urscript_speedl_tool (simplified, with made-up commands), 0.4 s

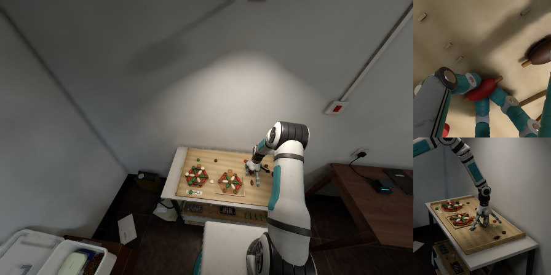R 334 923 546, 0 100 0, -99 0 11, 17, tips 0 -17 146, 108 -35 133, 10 14 146, -9 14 146, -108 -35 133. Base. Camera 954, 0 71 70, 100 0 0

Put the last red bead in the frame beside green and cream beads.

speedl(in_tool([0.018, 0.026, -0.084, 0.00, 0.00, -0.07]), a=5)
rq_move(252)
set_thumb([0.000, 0.000, 0.000])
set_index([-0.018, 0.006, 0.014])
set_middle([-0.002, -0.001, -0.001])
set_ring([0.000, 0.000, 0.000])
set_little([0.018, 0.005, 0.014])
set_base([0.000, 0.000, 0.000])
